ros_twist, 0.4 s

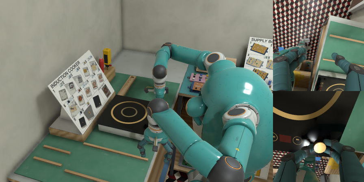R 313 -177 89, -6 -6 -100, 1 -100 6, 20, tips 0 -18 142, 12 20 145, -12 18 146. L 339 283 200, 0 -3 -100, 99 -10 0, 70, tips 0 44 146, 12 -43 147, -12 -43 147. Base. Camera 366 1004 976, 5 -83 -55, -100 -7 1

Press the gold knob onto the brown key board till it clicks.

right_twist: {linear: {x: -0.001, y: -0.001, z: -0.004}, angular: {x: 0.00, y: 0.00, z: 0.00}}
right_gripper: {position: 0.005}
right_thumb: {thumb_x: 0.000, thumb_y: 0.000, thumb_z: 0.000}
right_index: {index_x: 0.000, index_y: 0.000, index_z: 0.000}
right_middle: {middle_x: 0.000, middle_y: 0.000, middle_z: 0.000}
left_twist: {linear: {x: 0.000, y: 0.000, z: 0.000}, angular: {x: 0.00, y: 0.00, z: 0.00}}
left_gripper: {position: 0.070}
left_thumb: {thumb_x: 0.000, thumb_y: 0.000, thumb_z: 0.000}
left_index: {index_x: 0.000, index_y: 0.000, index_z: 0.000}
left_middle: {middle_x: 0.000, middle_y: 0.000, middle_z: 0.000}
cmd_vel: {linear: {x: 0.000, y: 0.000}, angular: {z: 0.000}}
